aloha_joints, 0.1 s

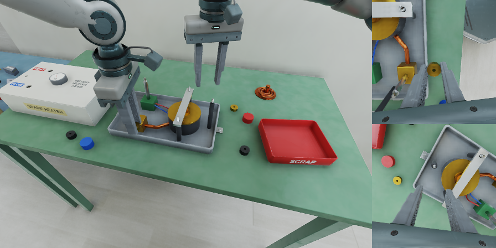R joints 110 32 -92 102 -72 96 -110, 575 -136 978, 0 -1 -100, 0 100 -1, 45. L joints 135 19 -128 119 123 -57 152, 482 79 920, 0 -1 -100, -97 23 0, 26. Torso joints 554. Camera 134 -11 1279, 68 -9 -73, -14 -99 0
[2.361, 0.336, -2.234, 2.082, 2.150, -0.986, 2.649, 0.21, 1.917, 0.559, -1.598, 1.779, -1.260, 1.668, -1.916, 0.35, 0.554]

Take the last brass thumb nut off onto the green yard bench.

[2.332, 0.469, -2.339, 2.183, 2.010, -0.951, 2.622, 0.00, 1.934, 0.443, -1.622, 1.778, -1.234, 1.613, -1.547, 0.35, 0.554]
